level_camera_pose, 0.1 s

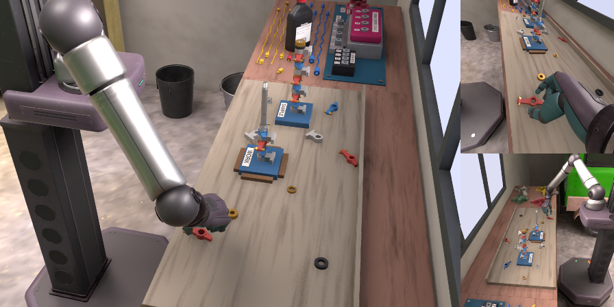R -70 793 818, -25 93 28, 75 0 67, 22, tips 14 21 124, 15 73 125, 7 44 74, -10 40 66, -21 39 59. Base. Camera 864, 0 59 81, 100 0 0
R483698454475593528575500567022t500500500i500500500m500500500r500500500l500500500 B500500500

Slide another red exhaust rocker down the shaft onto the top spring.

R483700455476593528576500565022l499500500
